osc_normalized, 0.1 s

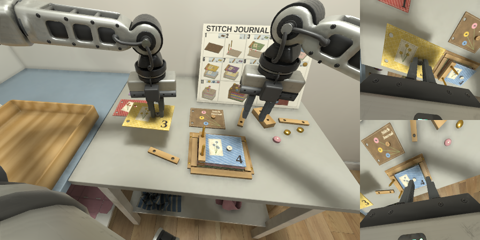R 461 -15 155, 0 0 -100, 16 -99 0, 30. L 386 236 125, 1 1 -100, 46 -89 0, 14. Base. Head 25 46. Camera 113 34 438, 63 30 -72, 43 -90 0

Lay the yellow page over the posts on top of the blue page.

[0.089, -0.135, 0.064, 0.002, -0.001, -0.048, 0.45, 0.027, -0.167, 0.025, -0.006, 0.004, 0.007, 0.99, 0.000, 0.000, 0.000, 0.000, 0.000]
